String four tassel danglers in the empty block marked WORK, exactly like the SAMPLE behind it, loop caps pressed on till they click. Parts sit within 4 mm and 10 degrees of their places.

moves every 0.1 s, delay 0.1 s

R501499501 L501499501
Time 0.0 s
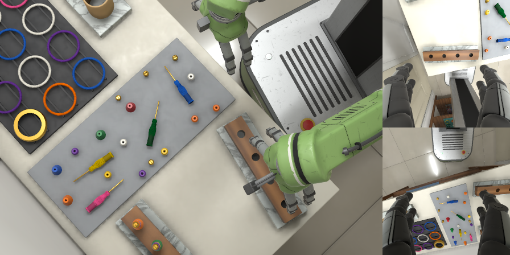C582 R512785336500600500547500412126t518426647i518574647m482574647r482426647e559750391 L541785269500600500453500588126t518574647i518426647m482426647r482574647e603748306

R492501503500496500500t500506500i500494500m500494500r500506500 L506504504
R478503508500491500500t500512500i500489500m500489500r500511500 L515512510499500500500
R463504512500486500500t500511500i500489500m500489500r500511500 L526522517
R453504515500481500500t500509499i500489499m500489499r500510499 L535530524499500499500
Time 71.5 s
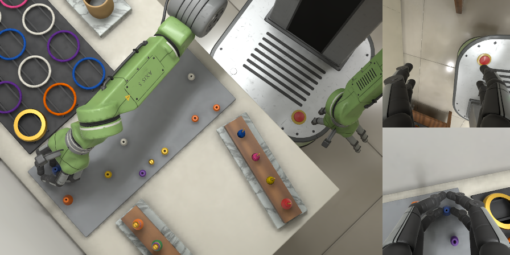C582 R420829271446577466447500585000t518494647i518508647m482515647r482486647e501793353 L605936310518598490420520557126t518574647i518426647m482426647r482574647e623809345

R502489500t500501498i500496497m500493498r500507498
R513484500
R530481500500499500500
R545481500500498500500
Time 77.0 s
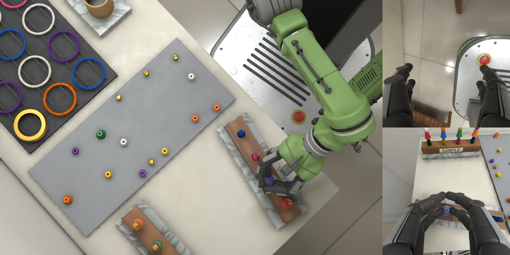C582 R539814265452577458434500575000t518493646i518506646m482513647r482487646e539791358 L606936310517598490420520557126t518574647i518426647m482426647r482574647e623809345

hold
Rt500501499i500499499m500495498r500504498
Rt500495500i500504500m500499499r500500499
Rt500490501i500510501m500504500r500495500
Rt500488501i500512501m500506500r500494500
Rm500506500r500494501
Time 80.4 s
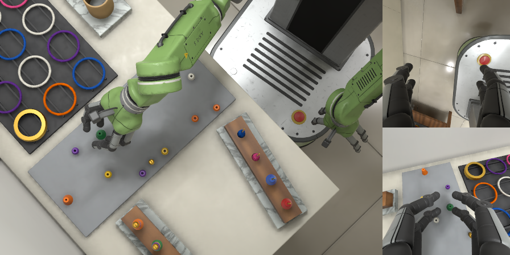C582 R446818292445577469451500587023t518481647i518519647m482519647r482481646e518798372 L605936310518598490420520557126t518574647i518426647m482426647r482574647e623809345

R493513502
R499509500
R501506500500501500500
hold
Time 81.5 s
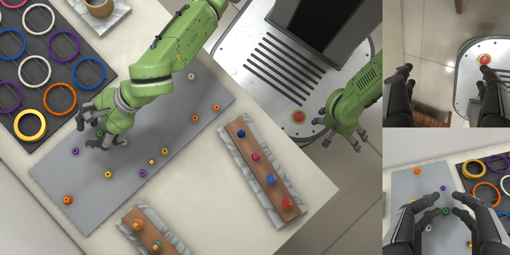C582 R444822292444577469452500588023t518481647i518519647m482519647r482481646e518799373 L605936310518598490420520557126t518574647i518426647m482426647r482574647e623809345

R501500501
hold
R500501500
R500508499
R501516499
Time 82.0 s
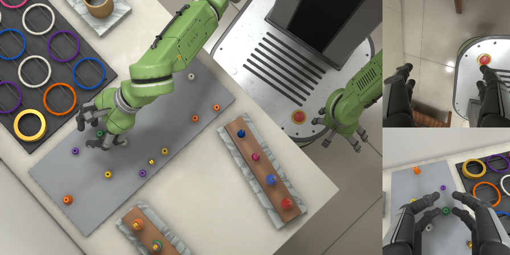C582 R444823292444577469452500588023t518481647i518519647m482519647r482481646e518799373 L605936310518598490420520557126t518574647i518426647m482426647r482574647e623809345

R501517500
R501511500
R500505501
hold
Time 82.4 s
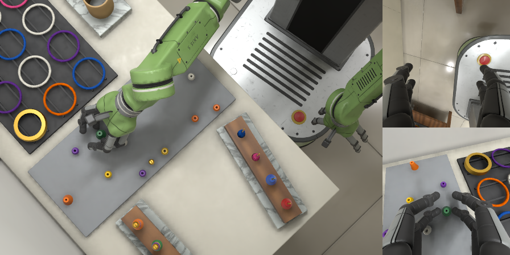C582 R444829291444577469452500588023t518481647i518519647m482519647r482481646e519800374 L605936310518598490420520557126t518574647i518426647m482426647r482574647e623809345

hold
hold
Rt500505500i500495500m500495500r500505500
hold
Rt500505500i500495500m500495500
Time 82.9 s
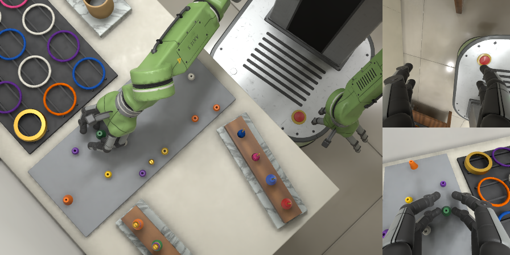C582 R444829291444577469452500588016t518484647i518516647m482516647r482484647e519800374 L605936310518598490420520557126t518574647i518426647m482426647r482574647e623809345

Rt500505500i500495500m500495500r500505500
Rt500505500i500495500m500495500r500505500
Rt500505500i500495500m500499500r500501500
Rt500505500i500495500r500500499
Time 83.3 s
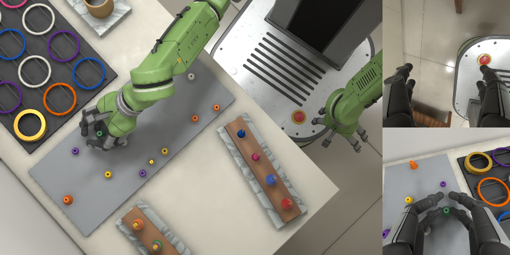C582 R444829291444577469452500588005t518490647i518511647m482514647r482486647e519800374 L605936310518598490420520557126t518574647i518426647m482426647r482574647e623809345

Rt500505500i500495500m500500499
Rt500505500i500495500
Rt500501499i500497498m500495498r500505498
R501496500t500504497i500493496m500490496r500510497
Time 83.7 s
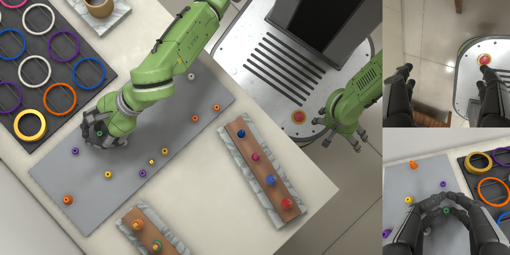C582 R444829291444577469452500588000t518494647i518507647m482514647r482485646e519800374 L605936310518598490420520557126t518574647i518426647m482426647r482574647e623809345

R502490500t500501498i500496497m500493498r500506498
R512484499500499500500
R528480497500498500500
R543478496500497500500i500497499
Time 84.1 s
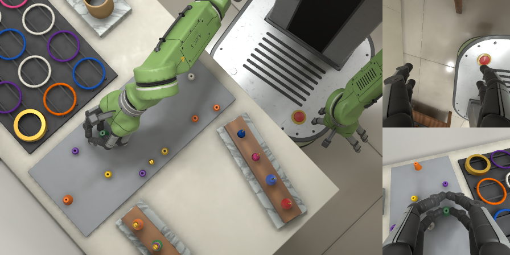C582 R450823291444577468450500587000t518493646i518506646m482513646r482486646e520799375 L605936310518598490420520557126t518574647i518426647m482426647r482574647e623809345

R552479495500496500500
R556480494500496500500
R558481493500496500500
R558482493500496499500
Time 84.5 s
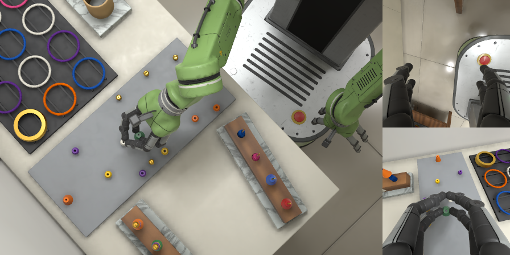C582 R473814288446576465446500584000t518493646i518507646m482513646r482486646e524797379 L606936310518598490420520557126t518574647i518426647m482426647r482574647e623809345

R559482493500496499500
R559482493500496499500
R560482494500496500500
R559482494500496500500
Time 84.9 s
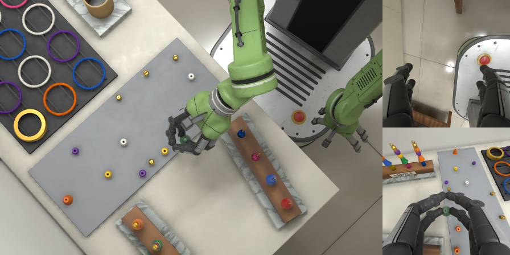C582 R499807285448576462441500581000t518493646i518507646m482513646r482486646e526794378 L606936310518598490420520557126t518574647i518426647m482426647r482574647e623809345

R558482493500496499500
R556484493501496499500
R551487494501496499500
R543490495500497499500
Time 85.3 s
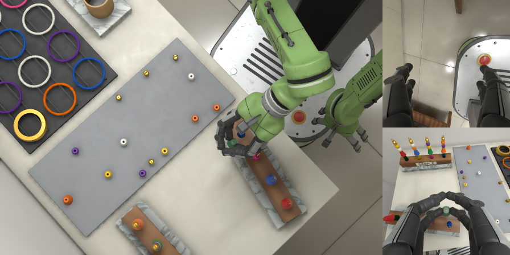C582 R523800283450577459436500577000t518493646i518507646m482513646r482486646e531789371 L606936310518598490420520557126t518574647i518426647m482426647r482574647e623809345

R534494496500498499500
R524498498500498499500
R514501499
R508502500
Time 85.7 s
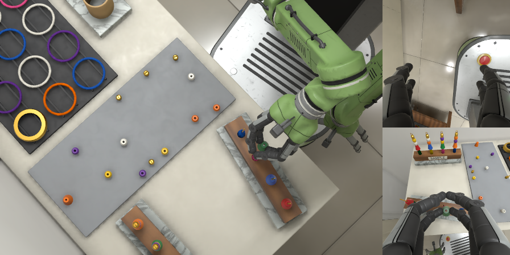C582 R534799281452577458434500576000t518493646i518507646m482513646r482486646e534787368 L606936310517598490420520557126t518574647i518426647m482426647r482574647e623809345

R503502500
R501502500
hold
hold
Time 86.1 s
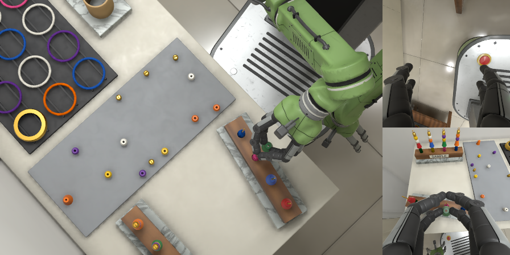C582 R535800281452577458434500575000t518493646i518507646m482513646r482486646e535788368 L606936310517598490420520557126t518574647i518426647m482426647r482574647e623809345

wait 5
R499500501
hold
hold
hold
R495500497
R491500493
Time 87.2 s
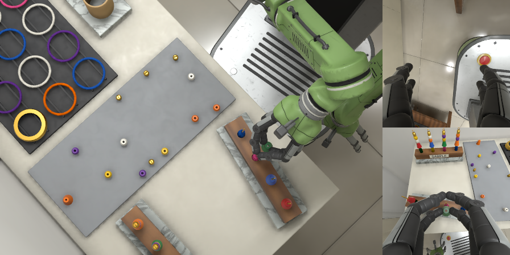C582 R534800281452577458434500575000t518493646i518507646m482513646r482486646e534788368 L606936310517598490420520557126t518574647i518426647m482426647r482574647e623809345

R490500493
R492500495
R495501497
R498502499
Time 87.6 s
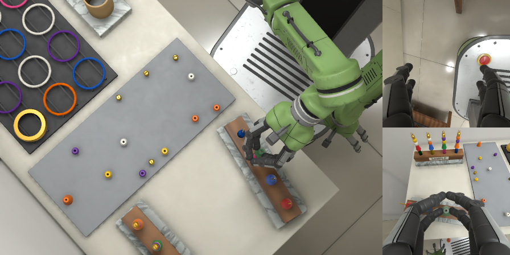C582 R531800278452577458434500575000t518493646i518507646m482513646r482486646e534788366 L606936310518598490420520557126t518574647i518426647m482426647r482574647e623809345

R500504500
R500507501
R500511501
R500515501
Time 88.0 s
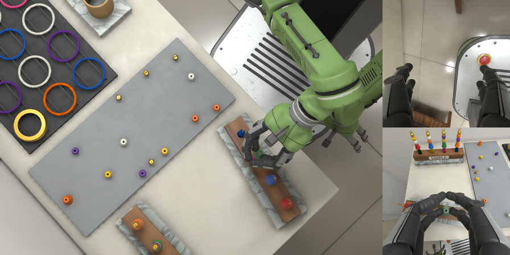C582 R531803278452577458434500575000t518493646i518507646m482513646r482486646e534790367 L606936310517598490420520557126t518574647i518426647m482426647r482574647e623809345

R500520501
R500523501
R500520501
R500513501
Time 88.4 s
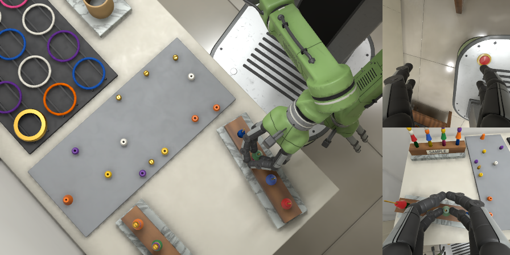C582 R531812278452577458434500575000t518493646i518507646m482513646r482486646e533793369 L606936310517598490420520557126t518574647i518426647m482426647r482574647e623809345

R500506500
hold
R499500501
hold
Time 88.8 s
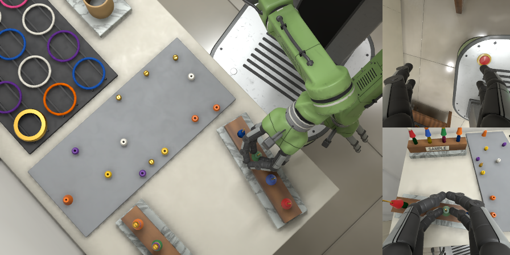C582 R531814278452577458434500575000t518493646i518507646m482513646r482486646e532794370 L606936310517598490420520557126t518574647i518426647m482426647r482574647e623809345

hold
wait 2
Rt500497500i500502500m500498499r500502499
Rt500491501i500509501m500504500r500497500
Rt500488501i500512501m500506500r500495500
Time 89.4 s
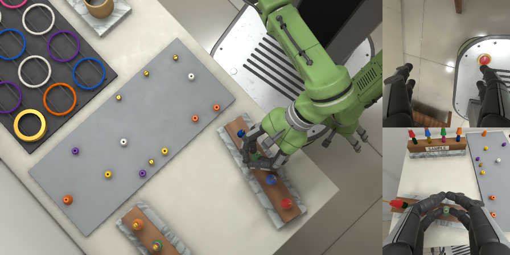C582 R531814278452577458434500575000t518492646i518507646m482513646r482486646e532794370 L606936310517598490420520557126t518574647i518426647m482426647r482574647e623809345

Ri500511501m500507500r500495500
Rm500504500
hold
hold
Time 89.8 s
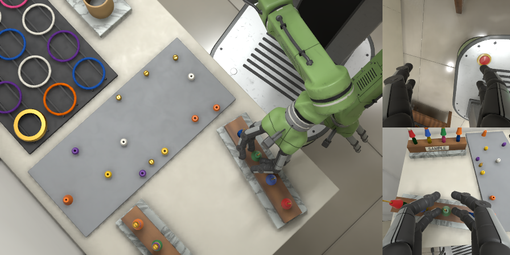C582 R531814278452577458434500575022t518481647i518519647m482519646r482481646e532794370 L606936310518598490420520557126t518574647i518426647m482426647r482574647e623809345

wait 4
R500496500
R500485500
R499475501
R496472500
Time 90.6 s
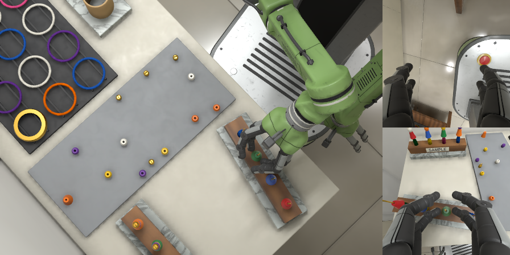C582 R531810278452577458434500575023t518481647i518519647m482519646r482480646e533792369 L606936310518598490420520557126t518574647i518426647m482426647r482574647e623809345

R488477498
R471487494500501501500
R455497491500502501500
R445503489500502500500
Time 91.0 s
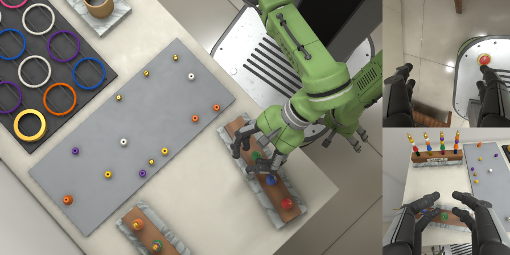C582 R522802276451577458435500576023t518481647i518519647m482519646r482480646e531790366 L606936310517598490420520557126t518574647i518426647m482426647r482574647e623809345

R441505488499502500500
R440507488499503500500
R440508488
R439509487500502501500
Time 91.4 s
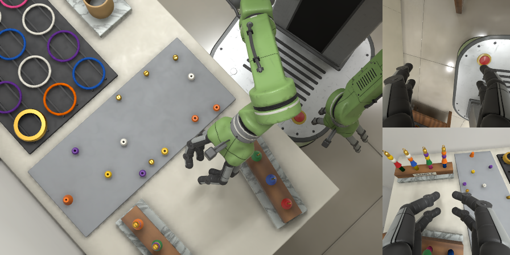C582 R497805270450577460438500578023t518481647i518519647m482519646r482480646e526792363 L605936310518598490420520557126t518574647i518426647m482426647r482574647e623809345

R439509487500503501500
R439509488499503500500
R439509488499502500500
R440508488499502501500
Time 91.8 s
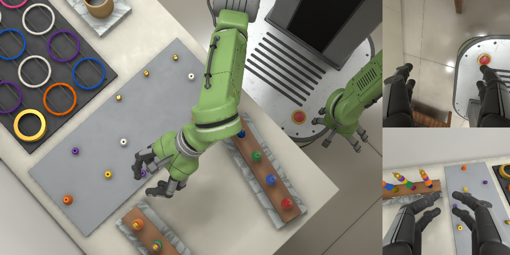C582 R470809265449577462441500581023t518481647i518519647m482519646r482480646e518792356 L606936310518598490420520557126t518574647i518426647m482426647r482574647e623809345

R440508488499502501500
R441509488499502500500
R444510488500502500500
R448511489500502501500
